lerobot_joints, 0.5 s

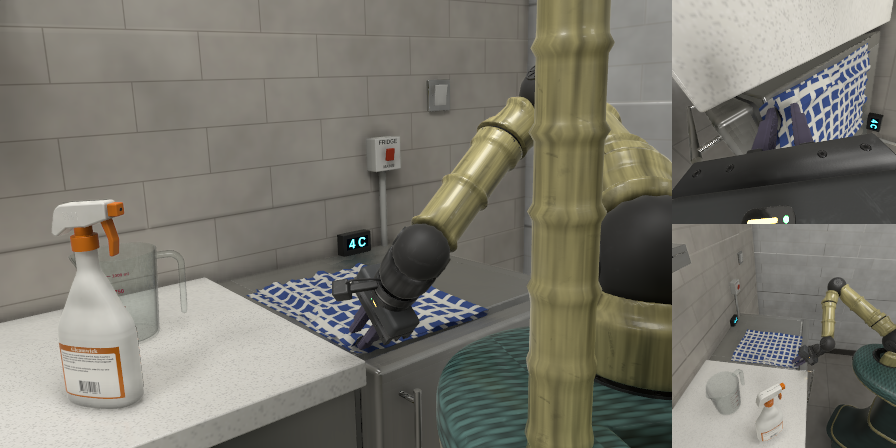R joints 17 65 59 142 35 -65 -149, 459 216 26, 60 29 -74, 67 32 67, 20. Torso joints 683. Camera -432 353 401, 97 -11 -21, -13 -99 -5
{"j1.pos": 17.3, "j2.pos": 65.0, "j3.pos": 59.0, "j4.pos": 141.7, "j5.pos": 35.1, "j6.pos": -64.8, "j7.pos": -149.4, "grip.pos": 18, "t1.pos": 683.1}

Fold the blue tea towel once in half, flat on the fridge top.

{"j1.pos": 19.1, "j2.pos": 62.0, "j3.pos": 61.9, "j4.pos": 145.3, "j5.pos": 37.6, "j6.pos": -65.5, "j7.pos": -148.6, "grip.pos": 18, "t1.pos": 682.4}
